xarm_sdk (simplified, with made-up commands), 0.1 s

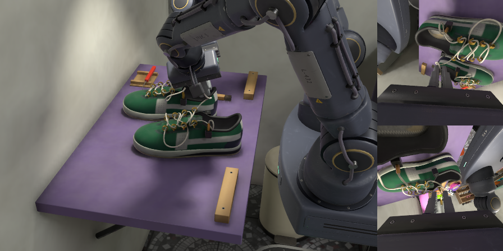R 383 -38 147, -33 66 -68, -94 -19 28, 13. L 376 1 156, -14 -55 -82, 94 18 -28, 5. Base. Camera 210 913 645, 18 -82 -54, -98 -22 0
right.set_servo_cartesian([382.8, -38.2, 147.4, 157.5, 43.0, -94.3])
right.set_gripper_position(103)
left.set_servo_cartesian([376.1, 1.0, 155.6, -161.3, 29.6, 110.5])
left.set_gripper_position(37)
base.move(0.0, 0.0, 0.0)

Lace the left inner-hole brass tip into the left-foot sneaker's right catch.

right.set_servo_cartesian([383.7, -44.2, 149.3, 157.5, 43.0, -94.3])
left.set_servo_cartesian([376.4, 1.1, 155.6, -161.3, 29.6, 110.5])
left.set_gripper_position(0)
